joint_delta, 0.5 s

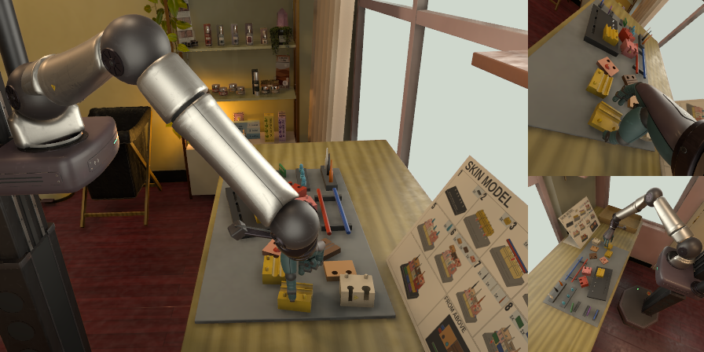R joints 37 73 12 65 27 59 -128, 561 -175 62, 0 0 -100, 21 98 0, 63, tips 15 8 124, 24 86 126, 6 86 125, -10 40 66, -21 39 59. Torso joints 858. Base. Camera 516 -834 615, -1 90 -43, 100 -1 -4

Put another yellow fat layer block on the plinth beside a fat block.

R492538489474509492479485t500508500i500491500m500491500r500500500l500500500 B500500500
